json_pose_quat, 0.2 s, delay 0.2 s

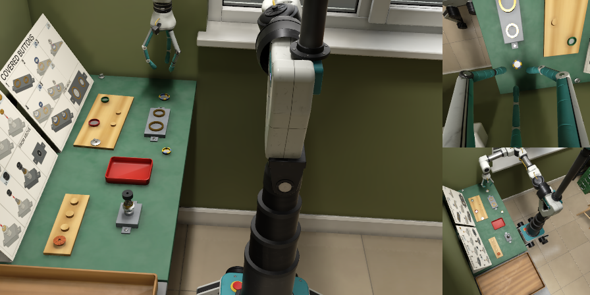R 387 -562 142, 0 0 -100, 77 -63 0, 52, tips 0 -33 199, 28 16 200, -28 16 200. Base. Camera 152 1111 1120, 1 -78 -62, -100 -5 4
{"arm": {"position": [0.387, -0.562, 0.142], "rotation": [0.002, -0.904, -0.428, -0.001], "gripper": 0.052, "thumb": [0.000, -0.033, 0.199], "index": [0.028, 0.016, 0.200], "middle": [-0.028, 0.016, 0.200]}, "base": [0.000, 0.000, 0.000]}

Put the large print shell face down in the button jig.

{"arm": {"position": [0.387, -0.562, 0.132], "thumb": [0.000, -0.033, 0.200], "index": [0.028, 0.017, 0.200]}}
